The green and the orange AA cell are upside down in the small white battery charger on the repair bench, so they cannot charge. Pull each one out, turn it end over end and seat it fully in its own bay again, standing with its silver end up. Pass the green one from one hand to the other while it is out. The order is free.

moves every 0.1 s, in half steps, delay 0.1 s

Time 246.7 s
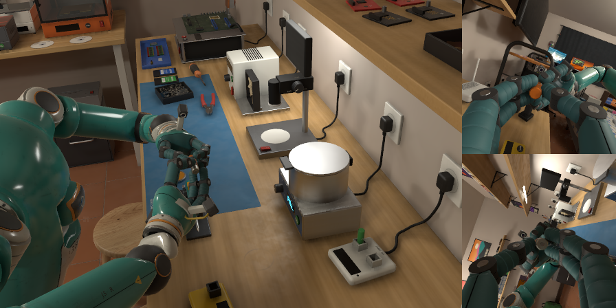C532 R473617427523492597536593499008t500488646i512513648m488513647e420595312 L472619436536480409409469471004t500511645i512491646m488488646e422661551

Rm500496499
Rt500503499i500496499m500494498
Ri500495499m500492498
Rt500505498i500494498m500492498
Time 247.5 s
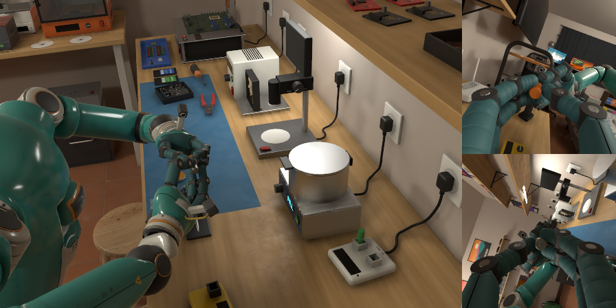C532 R473617427523492597536593499004t500488646i512509647m488510647e420595312 L472618436536480409409469471004t500511645i512490646m488488646e422661551

Lt500497499m500504499
Lt500499500i500501500m500501500
Lt500501500i500499500m500499500
Lt500502500i500498500m500498500
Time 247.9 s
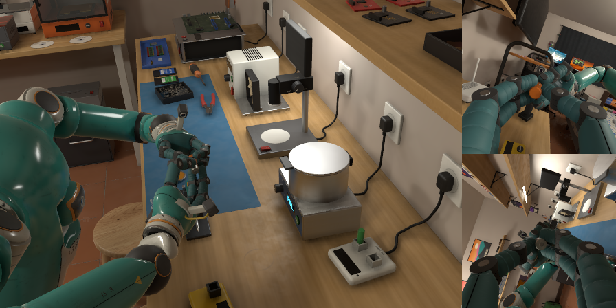C532 R473617427523492597536593499004t500488645i512509647m488510647e420596312 L472618436536480409409469471005t500511646i512490646m488488646e422661551

Lt500504500i500496500m500496500
Lt500505500i500495500m500495500
Lt500506500i500492500m500494500
Lt500505500i500492501m500497500
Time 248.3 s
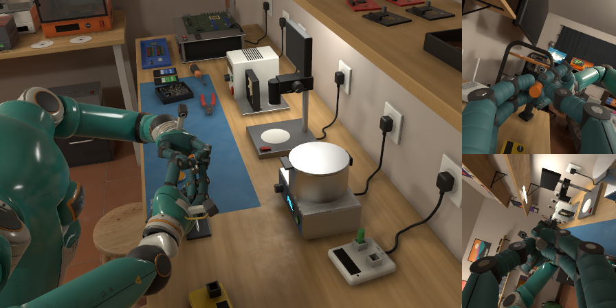C532 R473617427523492597536593499004t500488645i512509647m488510647e420595312 L472619436536480409409469471015t500516646i512485646m488483646e422661551

Li500496501
Li500499501
Li500501500
hold
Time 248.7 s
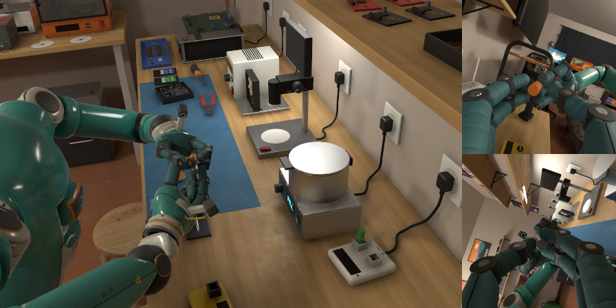C532 R473617427523492597536593499003t500489645i512509647m488509647e420595312 L472619436536480409409469471021t500519646i512481647m488482646e422661551

hold
R500500492 L498500506
R502498484 L498502516
R504498472 L496502526
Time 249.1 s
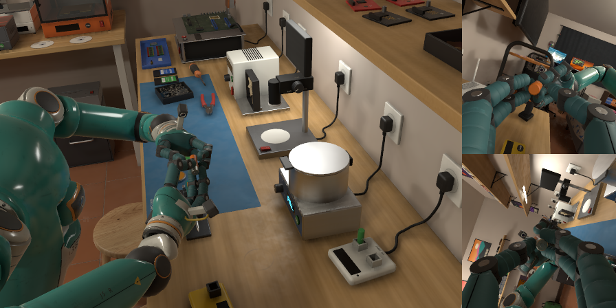C532 R473617425523492597536593499003t500489645i512509647m488509647e418594312 L472619438536480409409469471021t500519646i512481647m488482646e421660553

R506498468498500500500 L496502530502500502500
R518502478492502500500 L498504524508498504500
R532508494482502500500 L500506516516496508500
R546516502472502502500 L502510516524492514500
